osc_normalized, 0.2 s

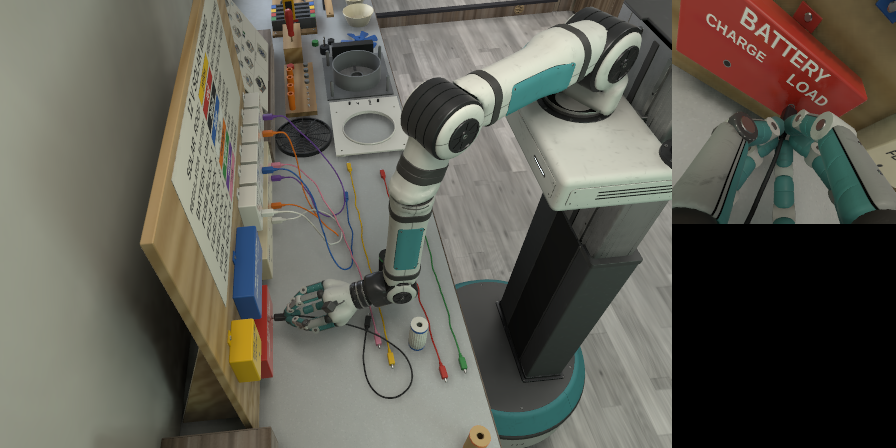R 661 199 94, 94 0 -34, -10 -95 -29, 10, tips 0 -12 147, 13 -4 147, 8 11 147, -8 11 147, -13 -4 147. Base. Camera 561 767 1059, -1 -65 -76, -100 8 -5

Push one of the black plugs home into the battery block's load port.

[0.044, -0.001, 0.009, 0.000, 0.000, 0.000, 0.90, 0.000, 0.000, 0.000, 0.000, 0.000, 0.000, 0.000, 0.000, 0.000, 0.000, 0.000, 0.000, 0.000, 0.000, 0.000, 0.000, 0.000, 0.000]
